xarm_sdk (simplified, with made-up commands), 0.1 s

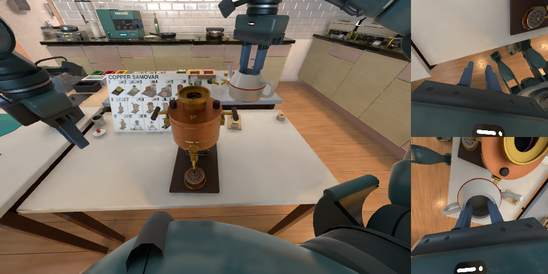R 451 -252 378, 0 0 -100, 96 27 0, 35. L 418 200 282, 0 0 -100, -69 -72 0, 28. Base. Head -17 43. Camera 109 -24 508, 70 -21 -68, -29 -96 0
right.set_servo_cartesian([451.3, -251.7, 378.0, -179.8, -0.2, 105.6])
right.set_gripper_position(269)
left.set_servo_cartesian([418.1, 199.9, 281.9, -179.9, -0.2, -43.7])
left.set_gripper_position(213)
base.move(0.0, 0.0, 0.0)
head.move(-16.8, 43.1)

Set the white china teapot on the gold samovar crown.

right.set_servo_cartesian([470.2, -226.7, 389.9, -180.1, 0.2, 115.6])
right.set_gripper_position(290)
left.set_servo_cartesian([417.6, 200.2, 282.5, -179.9, -0.3, -43.7])
